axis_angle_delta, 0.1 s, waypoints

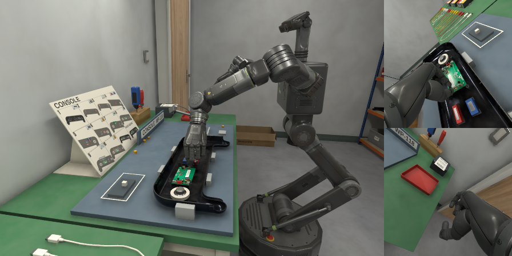R 416 -308 167, 0 0 -100, 100 0 0, 25, tips 17 19 106, 16 74 108, 6 43 74, -10 40 66, -22 39 59. L 484 582 53, 0 3 -100, -1 -100 -3, 0, tips 15 -37 124, 16 -56 126, 6 -44 72, -10 -40 65, -21 -39 59. Base. Camera 360 1292 428, 16 -93 -32, -99 -17 1

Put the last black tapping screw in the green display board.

right position: 0.0 -0.1 0.0; rotation: 0.98 -0.17 -0.01 0.3; gripper: 2.4; thumb: 0.0 0.0 0.0; index: 0.0 0.0 0.0; middle: 0.0 0.1 0.0; ring: 0.0 0.0 -0.1; little: 0.0 0.0 -0.1
left position: -0.1 0.0 -0.5; rotation: -0.94 0.34 0.01 1.2; thumb: 0.0 -0.1 -0.1; index: 0.1 0.3 0.0; middle: 0.0 0.0 0.0; ring: 0.0 0.0 0.0; little: 0.0 0.0 0.1
base: 0.0 0.1 0.0
